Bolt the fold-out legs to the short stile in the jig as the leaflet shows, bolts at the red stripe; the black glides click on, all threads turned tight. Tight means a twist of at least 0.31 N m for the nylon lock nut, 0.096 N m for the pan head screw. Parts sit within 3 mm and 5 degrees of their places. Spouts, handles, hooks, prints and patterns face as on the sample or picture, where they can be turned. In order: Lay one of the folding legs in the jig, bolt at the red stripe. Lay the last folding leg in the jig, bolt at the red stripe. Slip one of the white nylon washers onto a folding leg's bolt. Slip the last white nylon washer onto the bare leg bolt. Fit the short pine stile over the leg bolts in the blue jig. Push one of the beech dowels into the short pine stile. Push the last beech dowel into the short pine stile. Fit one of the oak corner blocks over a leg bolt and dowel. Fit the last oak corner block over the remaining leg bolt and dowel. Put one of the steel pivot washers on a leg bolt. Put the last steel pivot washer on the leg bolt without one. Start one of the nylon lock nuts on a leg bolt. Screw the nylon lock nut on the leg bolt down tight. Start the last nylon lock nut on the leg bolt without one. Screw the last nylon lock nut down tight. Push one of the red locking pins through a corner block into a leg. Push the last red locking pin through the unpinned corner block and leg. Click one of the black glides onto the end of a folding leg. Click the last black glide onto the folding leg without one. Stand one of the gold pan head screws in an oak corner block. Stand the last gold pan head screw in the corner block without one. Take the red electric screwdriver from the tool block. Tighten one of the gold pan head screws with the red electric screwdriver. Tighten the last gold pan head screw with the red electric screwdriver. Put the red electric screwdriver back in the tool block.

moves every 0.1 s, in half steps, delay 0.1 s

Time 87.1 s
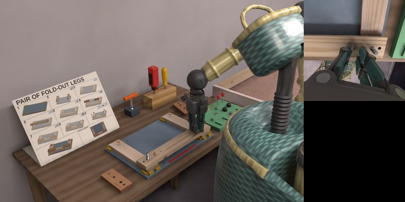C528 R543698562500600500588500548019e648582576

hold
hold
hold
hold
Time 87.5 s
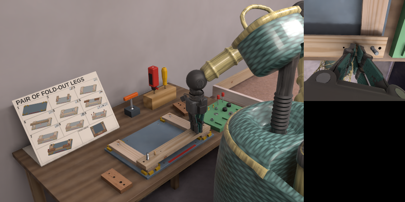C528 R542698562501600500588499548007e647582576

R500500500
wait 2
R500500500500502502512
hold
R500500500500500500500
hold
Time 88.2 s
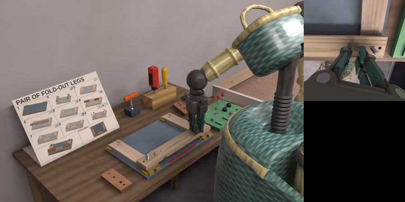C528 R543698562500600500588500548019e648582576

hold
hold
R500498500
R500488500
R498476498
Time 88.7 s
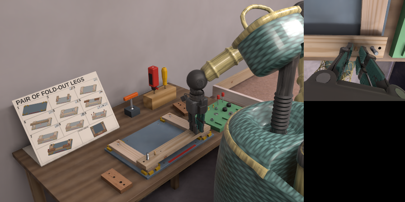C528 R543698562500600500588500548019e648582576

R498472498
R500476500
R500488500
hold
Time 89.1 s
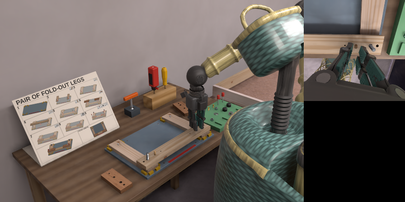C528 R543693562500600500588500548019e650580575

hold
hold
R499476512
R495454530
